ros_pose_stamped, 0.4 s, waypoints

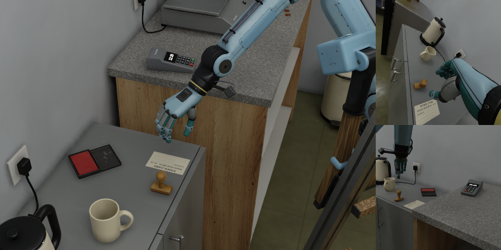R 456 502 199, -2 16 -99, -15 98 16, 49, tips 15 15 124, 21 79 126, 4 79 125, -12 80 122, -28 82 109. Camera -557 972 1103, 71 -35 -61, -44 -90 1
pose: {position: {x: 0.4561, y: 0.5016, z: 0.1990}, orientation: {x: 0.077, y: -0.994, z: -0.080, w: 0.005}}
gripper: {position: 0.0493}
thumb: {thumb_x: 0.0150, thumb_y: 0.0146, thumb_z: 0.1243}
index: {index_x: 0.0210, index_y: 0.0787, index_z: 0.1255}
middle: {middle_x: 0.0041, middle_y: 0.0792, middle_z: 0.1253}
ring: {ring_x: -0.0124, ring_y: 0.0802, ring_z: 0.1217}
little: {little_x: -0.0276, little_y: 0.0822, little_z: 0.1094}

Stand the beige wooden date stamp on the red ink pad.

pose: {position: {x: 0.4569, y: 0.5504, z: 0.1062}, orientation: {x: 0.256, y: -0.961, z: -0.100, w: 0.026}}
gripper: {position: 0.0494}
thumb: {thumb_x: 0.0151, thumb_y: 0.0147, thumb_z: 0.1244}
index: {index_x: 0.0209, index_y: 0.0789, index_z: 0.1255}
middle: {middle_x: 0.0041, middle_y: 0.0794, middle_z: 0.1254}
ring: {ring_x: -0.0125, ring_y: 0.0805, ring_z: 0.1217}
little: {little_x: -0.0275, little_y: 0.0821, little_z: 0.1094}
